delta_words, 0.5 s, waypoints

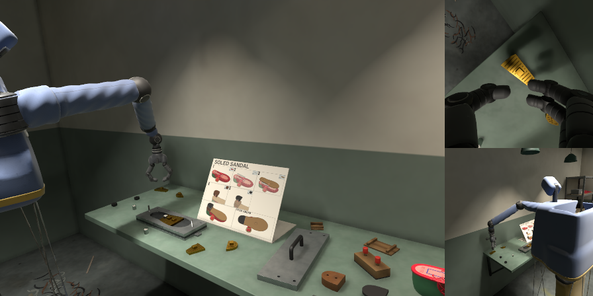R -426 551 1851, -1 100 -2, 99 1 11, 28, tips 0 -26 158, 15 24 160, -15 25 160. Base. Camera 620, -2 20 98, 100 8 0

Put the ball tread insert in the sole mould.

R left 7 down 28 away 21 tipaway 1 ccw 1 open 1t500500501i500501501m500500500 B500500501
